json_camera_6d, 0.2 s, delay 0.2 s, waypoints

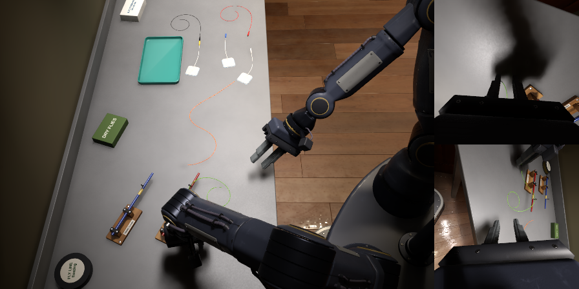R 116 44 1081, -62 66 43, -77 -43 -47, 30. L -60 255 1016, 5 54 84, -99 16 -4, 25. Camera 1011, -5 -54 -84
{"right": {"position": [0.116, 0.044, 1.081], "rotation": [0.123, 0.623, -0.772, -0.775, -0.426, -0.467], "gripper": 0.030}, "left": {"position": [-0.060, 0.255, 1.016], "rotation": [0.154, 0.827, -0.541, -0.987, 0.156, -0.043], "gripper": 0.025}}

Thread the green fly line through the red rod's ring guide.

{"right": {"position": [0.121, 0.034, 1.075], "rotation": [0.117, 0.618, -0.778, -0.775, -0.433, -0.460], "gripper": 0.030}, "left": {"position": [-0.061, 0.239, 0.991], "rotation": [0.154, 0.827, -0.541, -0.987, 0.155, -0.044], "gripper": 0.050}}
